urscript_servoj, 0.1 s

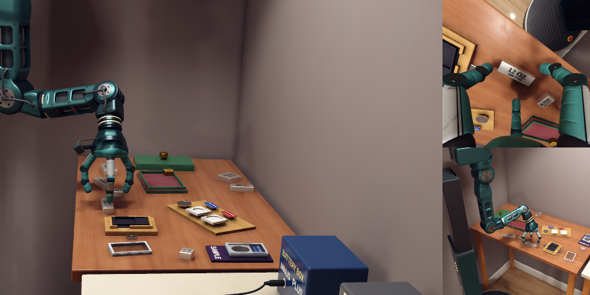R joints -6 -6 109 -36 -85 -116, 373 -37 909, 0 0 -100, -48 87 0, 92, tips 0 -55 153, 47 27 153, -47 27 153. Torso joints 826. Base. Camera 1043 -1517 1393, -24 95 -21, 96 26 7
servoj([-0.0985, -0.1105, 1.9004, -0.6352, -1.4880, -2.0235])
rq_move(96)
set_thumb([0.000, -0.055, 0.153])
set_index([0.047, 0.027, 0.153])
set_middle([-0.047, 0.027, 0.153])
set_torso([0.826])
set_base([0.000, 0.000, 0.0000])

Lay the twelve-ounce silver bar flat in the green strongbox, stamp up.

servoj([-0.0981, -0.1083, 1.8904, -0.6355, -1.4813, -2.0189])
rq_move(95)
set_index([0.048, 0.027, 0.153])
set_middle([-0.048, 0.027, 0.153])
set_base([0.000, 0.000, -0.0005])
